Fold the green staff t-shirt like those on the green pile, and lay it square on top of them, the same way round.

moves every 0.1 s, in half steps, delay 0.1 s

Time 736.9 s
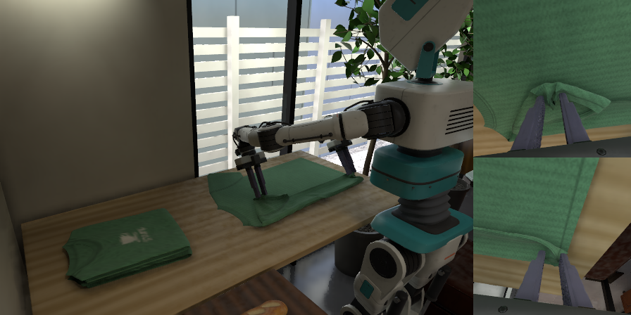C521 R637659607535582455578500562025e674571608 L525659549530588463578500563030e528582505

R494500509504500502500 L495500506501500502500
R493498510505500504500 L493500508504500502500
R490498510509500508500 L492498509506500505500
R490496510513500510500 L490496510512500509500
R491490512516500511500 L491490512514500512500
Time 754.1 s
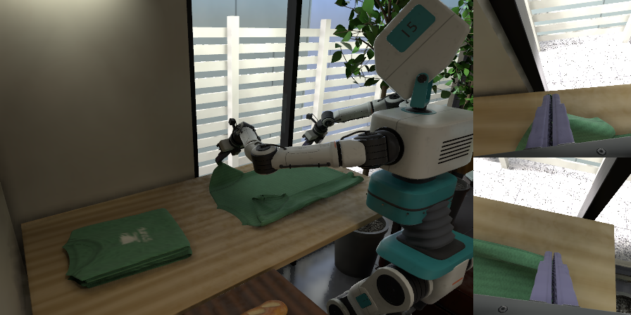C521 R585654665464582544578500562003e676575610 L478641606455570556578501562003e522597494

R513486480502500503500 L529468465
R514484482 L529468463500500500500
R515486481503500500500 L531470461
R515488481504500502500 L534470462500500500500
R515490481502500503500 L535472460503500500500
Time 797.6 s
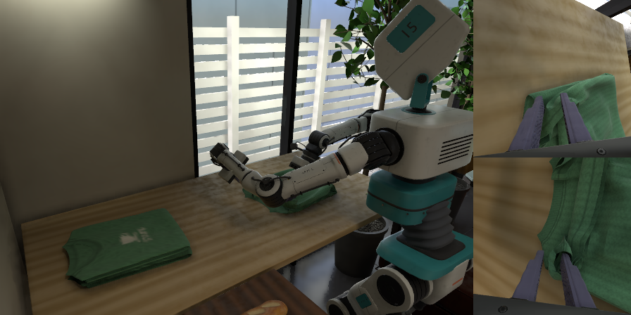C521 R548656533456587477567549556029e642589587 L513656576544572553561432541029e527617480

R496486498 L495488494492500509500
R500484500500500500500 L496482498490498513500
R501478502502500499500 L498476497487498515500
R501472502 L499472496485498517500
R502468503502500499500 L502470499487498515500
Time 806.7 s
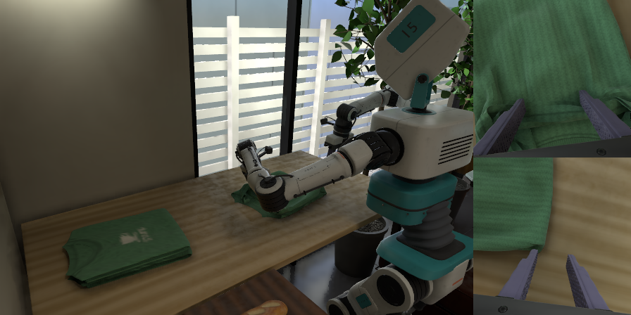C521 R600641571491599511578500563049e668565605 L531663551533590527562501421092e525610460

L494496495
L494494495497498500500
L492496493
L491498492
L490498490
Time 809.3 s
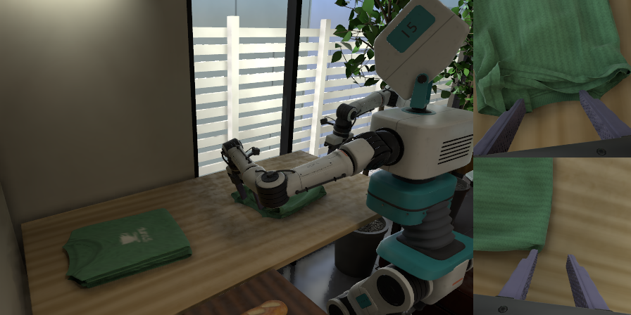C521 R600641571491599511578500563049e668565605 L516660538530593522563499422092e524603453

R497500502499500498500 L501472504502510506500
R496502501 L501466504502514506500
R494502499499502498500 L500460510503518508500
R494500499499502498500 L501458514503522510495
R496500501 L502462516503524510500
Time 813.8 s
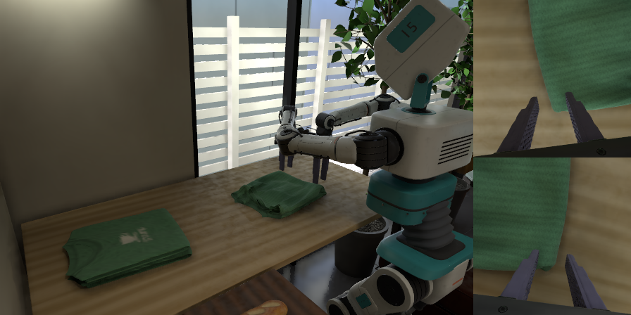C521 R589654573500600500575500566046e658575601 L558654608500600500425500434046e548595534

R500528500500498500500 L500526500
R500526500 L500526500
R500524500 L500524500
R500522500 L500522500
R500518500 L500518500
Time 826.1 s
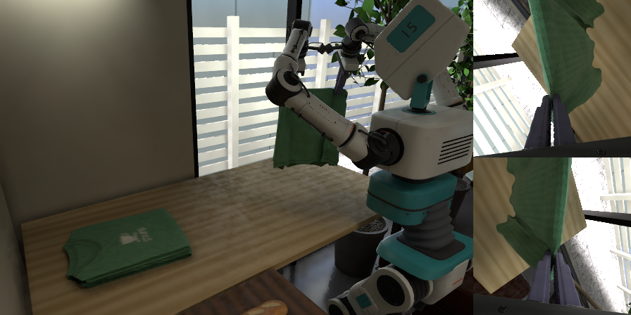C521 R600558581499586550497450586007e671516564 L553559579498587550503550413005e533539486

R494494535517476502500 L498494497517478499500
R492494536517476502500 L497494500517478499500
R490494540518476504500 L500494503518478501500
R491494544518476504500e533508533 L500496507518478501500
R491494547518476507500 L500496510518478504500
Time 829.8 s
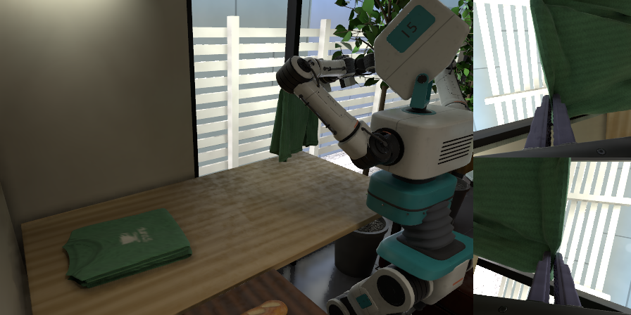C521 R586554628430538561472407525007e708534596 L555555593443537573528593475005e541530490

R500496493 B469499545
R499494491 L500494490 B460498557
L500498496500498500500 B456497563
B455497564
B459498560
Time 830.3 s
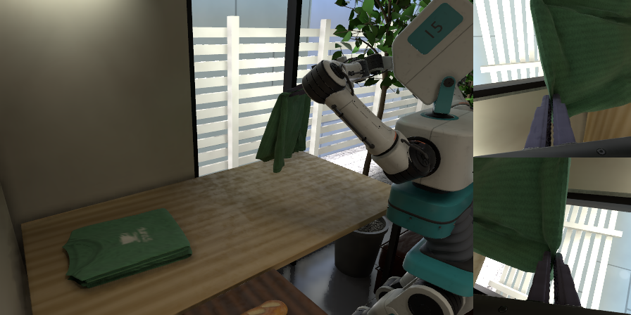C521 R572554595420538546467407519007e699533590 L549555555429537560533593481005e553530456

B465498550
B475499537
L501500504 B487499520
R500502506 B497500507
L498502507500500500500 B501500505
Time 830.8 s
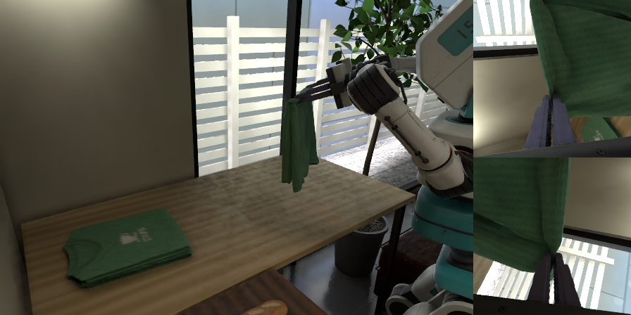C521 R568554570414537534465407513007e692533582 L550555527421537549535593486005e571530426

B501500512
B500500521
B500500528
R499500498 L499500498 B500500535
B500500541
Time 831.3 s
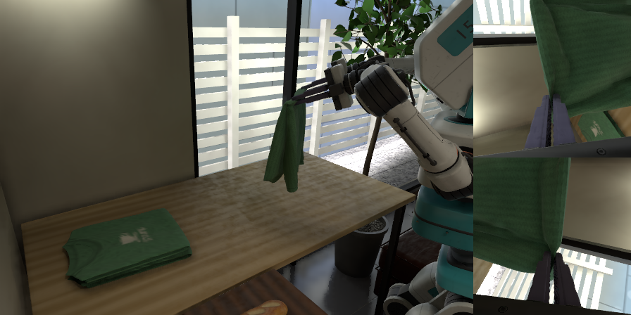C521 R560554563412537528464407511007e685534583 L546555519418537544536593489005e574530420

L500500498 B500500547
R500498498 B499500552
L500500498 B499500558
R500500498 B500500563
R500500498 L500498498 B501500567
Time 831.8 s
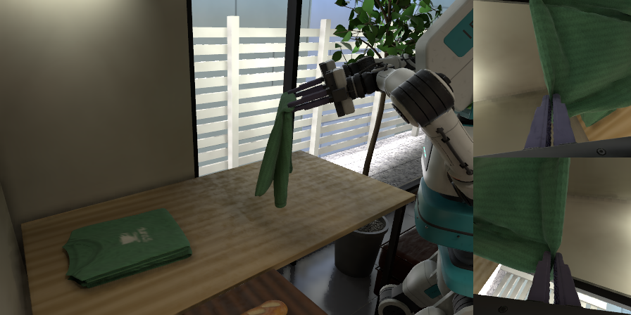C521 R544554538408537510463407504007e664534583 L538555491411537526537593496005e585530401

B500500571
B500500574
R502498498 B500500577
L500500498 B500500579
B500500581
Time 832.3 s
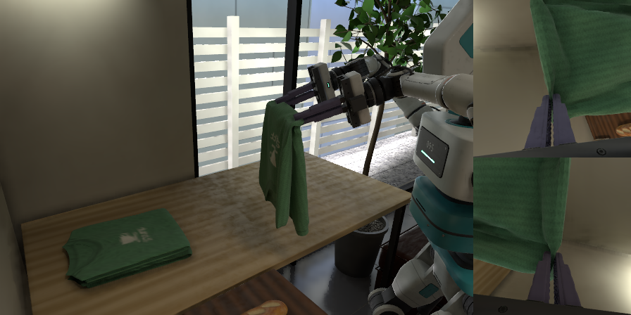C521 R529554497409538483463407493007e632533575 L538555451407537500537593507005e607530379

B500500582
B500500582
B500500582
B500500582
B500500580
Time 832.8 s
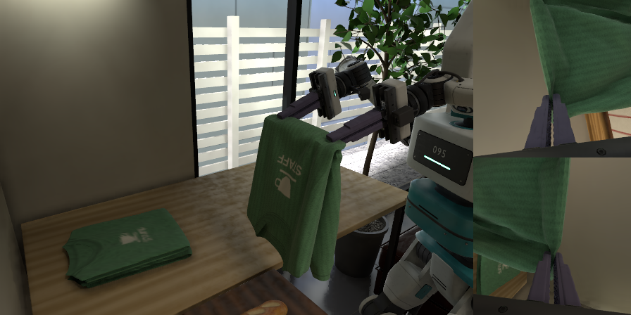C521 R528554450419538456467407482007e602533555 L550555409412537471533593518005e639530361

B500500577
B500500575
B500500572
B500500568
B500500564
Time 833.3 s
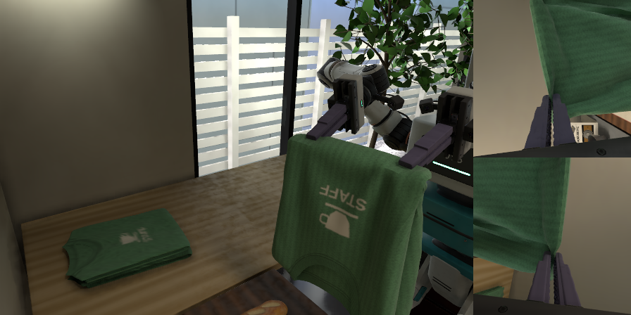C521 R540554408435538434474407473006e580533530 L573555375424537447526593527005e672530355

B500500559
B500500554
L498500501 B500500548
B500500542
R499498503 B500500536
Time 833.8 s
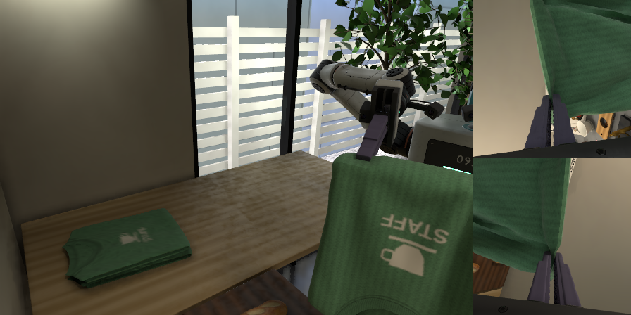C521 R556554380450537422480407468006e569533507 L595555355437537432520593532005e697530357

B500500529
R498500501 L499498503 B500500522
R498500501 B500500516
R497500503 B500500509
L498500501 B503500500
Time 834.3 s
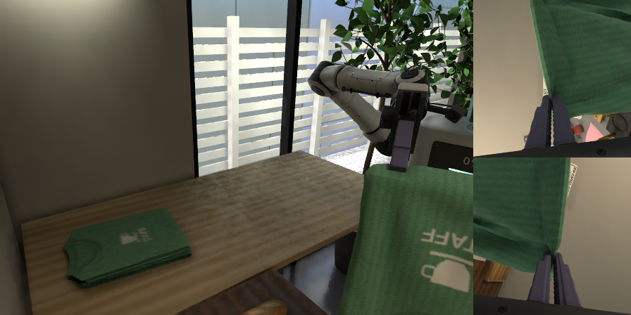C521 R564554370458537418483407467006e565534496 L606555348443537427517593534005e709530360

B510500490
B521500479
B534499468
B544498458
L495502498 B552498450
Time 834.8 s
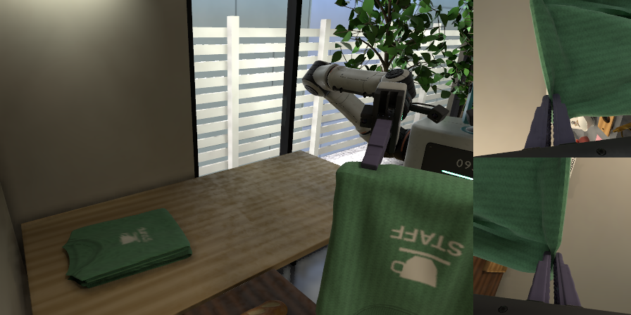C521 R549554372452537421481407468006e560534496 L589555347438537431519593532005e696530352

R496500502 L496500502 B558497444
B562497440
B564496438
L498500501500502500500 B563496439
B559497442
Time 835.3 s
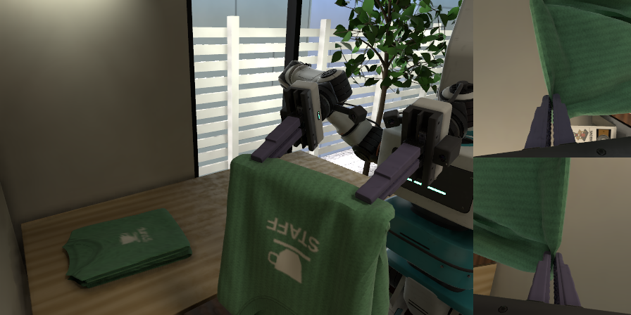C521 R504554382435537434474407473006e544534501 L537555348424537447526593527005e645530331

R501500501 B553497448
B546498455
B536499464
B525499475
R506496500 L507496498 B514499486
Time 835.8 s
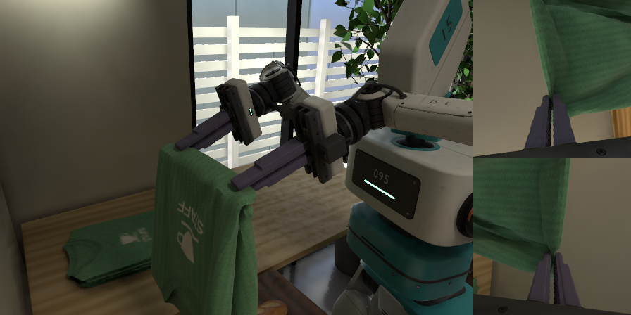C521 R471555397425538446469407478006e530534507 L498556358416538461531592522005e598530321

R504496498 L507496498
hold
R504498498
hold
L499500502500498500500
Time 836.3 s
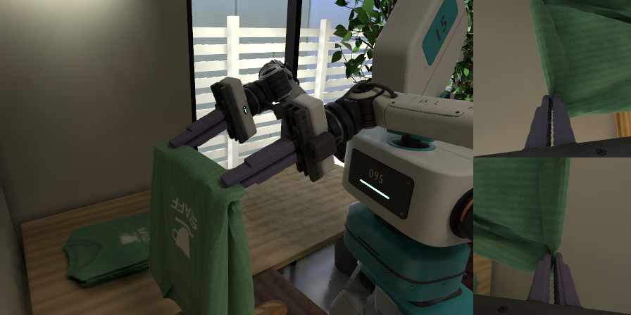C521 R469554398424537447469407478006e529534508 L496555359415537463531593521005e592530320

L500500500
hold
hold
hold
E492498
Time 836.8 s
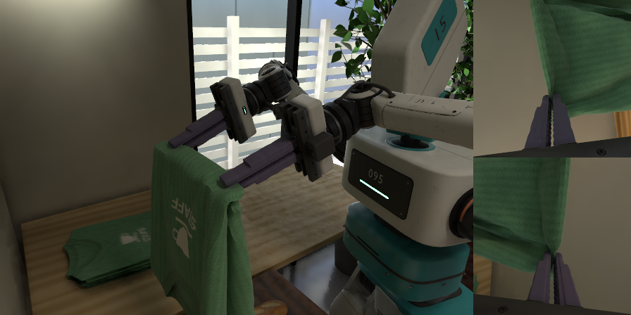C521 R469554398424537447469407478006e529534508 L495555359415537462531593522005e592530321

E468492
E435483
E404474
E384468
E380467
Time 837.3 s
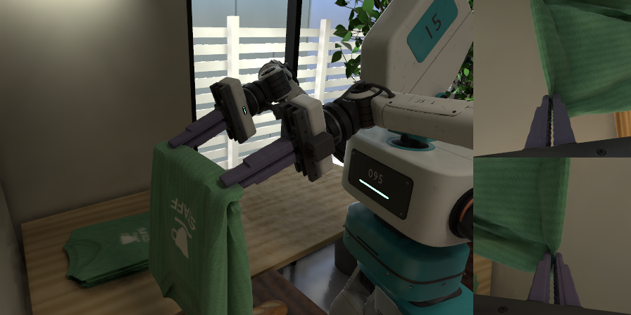C521 R469554398424537447469407478006e529534508 L495555359415537462531593522005e592530321

E393471
E422479
hold
hold
hold
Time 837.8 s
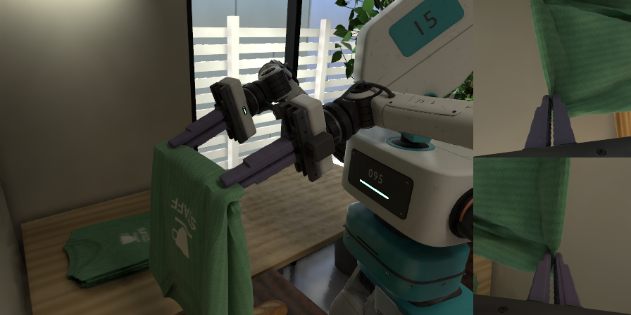C521 R469554398424537447469407478006e529534508 L495555359415537462531593522005e592530321

hold
hold
hold
hold
hold
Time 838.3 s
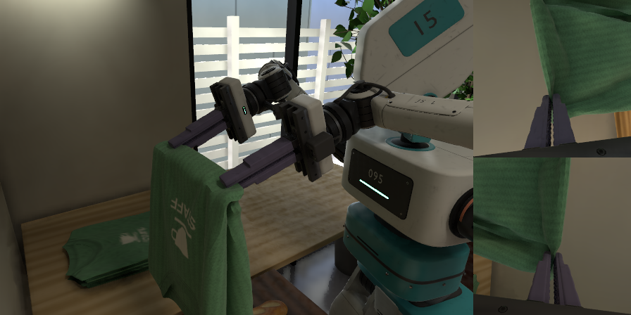C521 R469554398424537447469407478006e529534508 L495555359415537462531593522005e592530321

hold
hold
hold
hold
B501500490
B503500473
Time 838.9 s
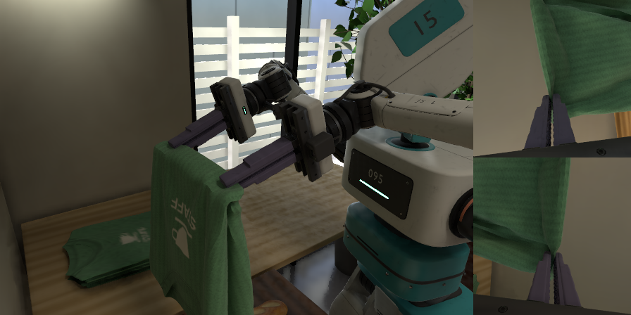C521 R469554398424537447469407478006e529534508 L495555360415537462531593522005e592530321

R498500504 L498500504 B506500457
B507500448
L498500502 B507499448
B505499458
B503500475
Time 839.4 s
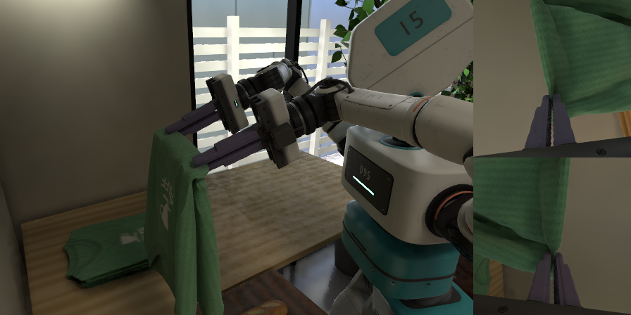C521 R462554424416537461466407484006e539534520 L481555381410537477534593516005e572530326

hold
R501500496 L502500493 B502500500
R501500496 B503500501
R498500501 B505500501
B507500501
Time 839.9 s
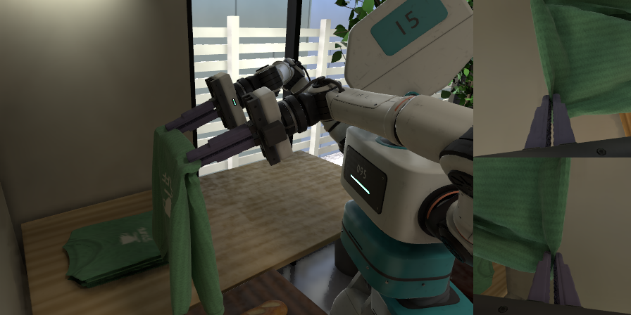C521 R461554427415537463466407485006e541534523 L479555384409537480535593515005e566530327

B509500500
B509500500
B509500500
B510500500
B510500500
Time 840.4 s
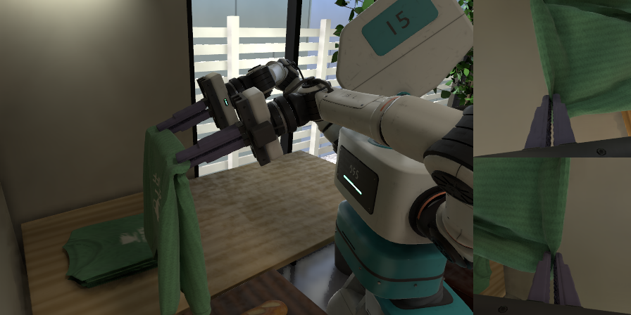C521 R456554426415537463466407485006e537534523 L474555383409537480535593515005e561530326

B509500500
B507500500
L502498501 B506500500
B504500500
hold
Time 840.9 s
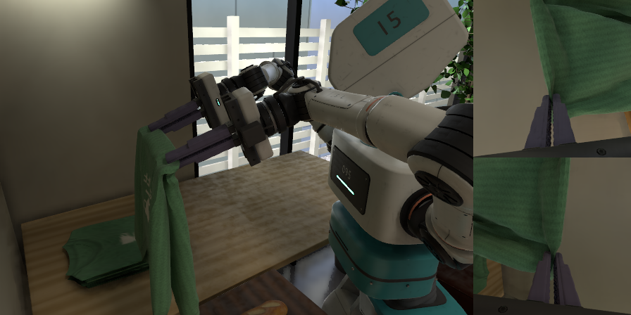C521 R451554426415537463466407485006e532534522 L470555383409537480535593515005e557530326

hold
hold
hold
hold
hold
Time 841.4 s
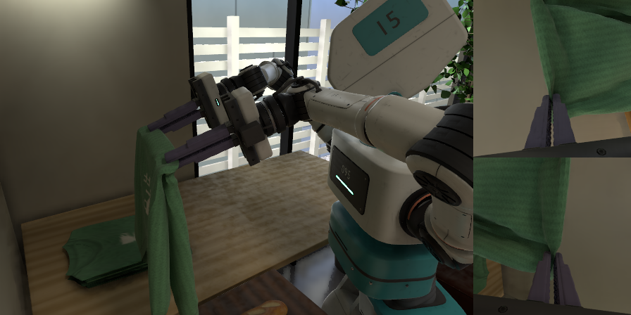C521 R451554426415537463466407485006e532534522 L470555383409537480535593515005e556530326

hold
hold
hold
hold
hold
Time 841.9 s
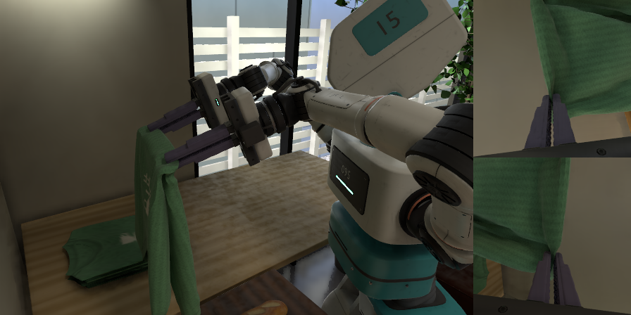C521 R451554426415537463466407485006e532534522 L470555383409537480535593515005e556530326

hold
hold
hold
hold
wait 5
R491500505 L491500505
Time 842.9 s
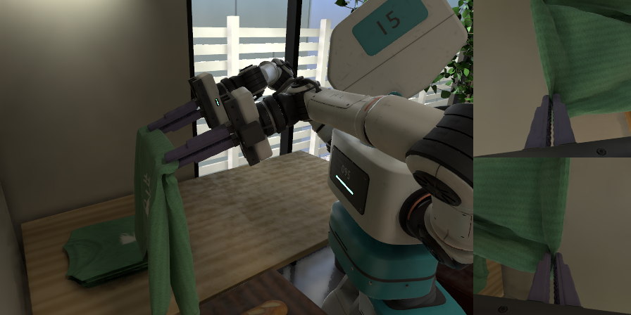C521 R451554426415537463466407485006e532534522 L470555383409537480535593515005e556530326

R480502508499500502500 L482502510499502502500
R469504514499502504500 L473502514499504504500
R462504518500502506500 L465502517500504506500
R454504522498502507500 L456502522500506508500
R445504527496502507500 L448504528499506511500
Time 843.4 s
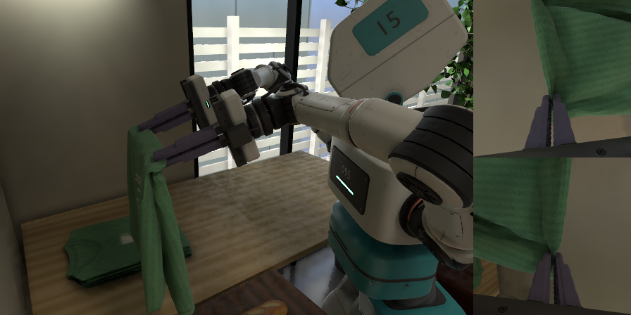C521 R444555429413534464469406485006e530536523 L463556386408534482532594514005e553531328

R436506530497504509500 L440506531499506511500
R430506532497504511500e486520502 L435506534499508511500e468510526
R429508534497504511500 L434506537499510511500e469512528
R431508535497504509500 L434506537497510511500e466516527
R431508535497504509500 L434506537497510511500
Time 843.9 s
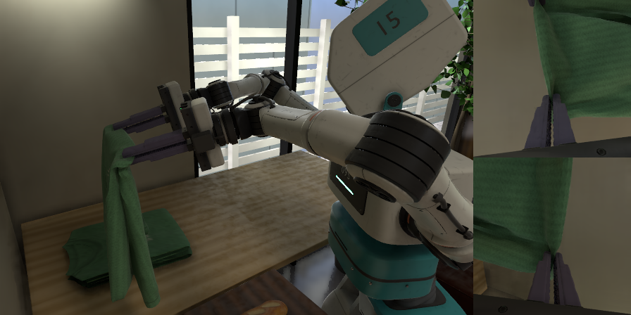C521 R425557438409526466477403489006e526542525 L445558395404525488524596511005e544534335

R431508535497504511500 L436506538499510511500
R434510537497506509500 L438508537499510511500
R436508536497506509500 L440508537497510511500
R438508536497506509500 L442506536497510511500
R440508535497506509500 L445506538499510511500e474520533
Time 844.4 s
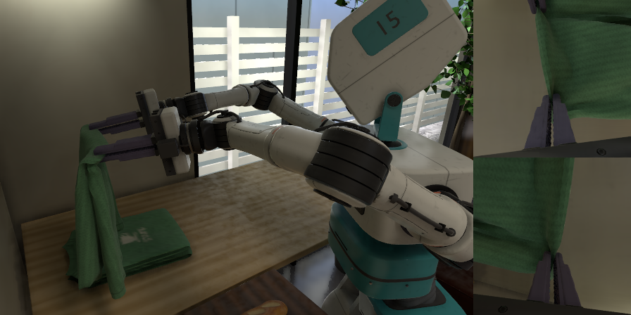C521 R407560448406517470484402493006e521550524 L427560406401516496516598507005e534540344

R442508536497506509500 L445508538498510509500
R444510536497506509500 L446510537497510509500
R444512536498506507500 L446510537497510509500
R446510535498506507500 L448510536498508509500
R448510535497506509500 L450510536498508509500
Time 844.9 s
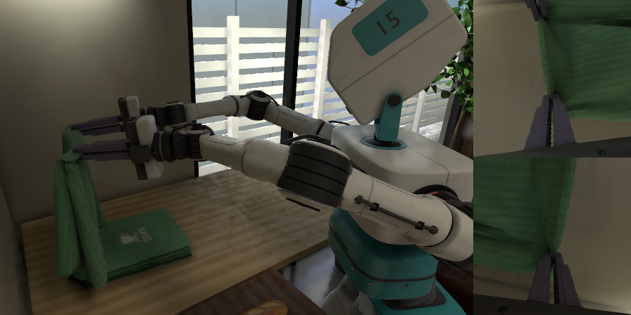C521 R390563458404510475491401496006e516559520 L412563416400509504509600504005e526548354

R448512536496506507500 L450510536496510507500
R448512536496506507500 L452512535496510507500
R452510535496506507500 L456512534498510507500
R457512532498506507500 L459510531498508507500
R461510529498506507500 L462508528498508507500
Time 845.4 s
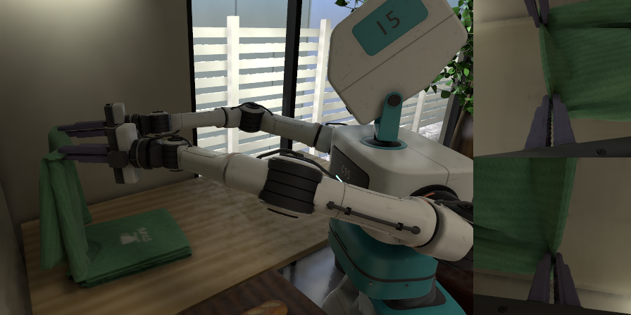C521 R376566467402503479497400499006e511567514 L399567426401503512503600501005e521557365

R466508525497506505500 L468508526498508507500
R470508524497506505500 L471508523499506504500
R473508523497506505500 L475508520499504504500
R477508521 L479506519499504504500
R480506517499504502500 L482504516499504502500
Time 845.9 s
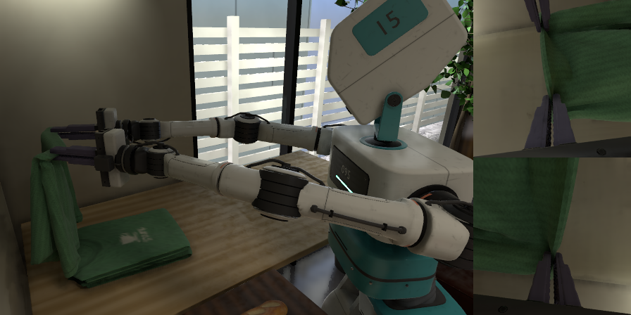C521 R368569474401498484501400501006e507574505 L390569433402499518499600499005e519566377

R483504513499504502500 L484502511499504502500
R486508510498504501500 L488502508499504502500
R490502509499504502500 L490502507
R493496506
R497496505
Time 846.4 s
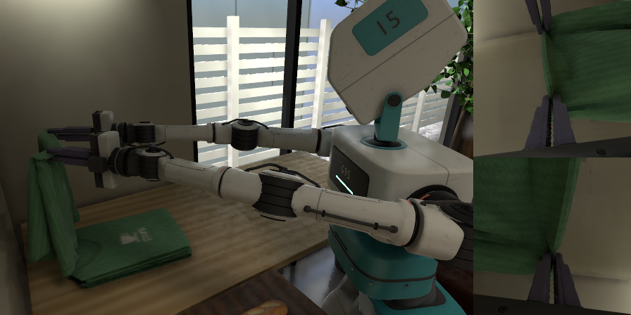C521 R364571477401497487503400502006e506577495 L387571436402498521498600498005e519572386

hold
hold
hold
hold
hold
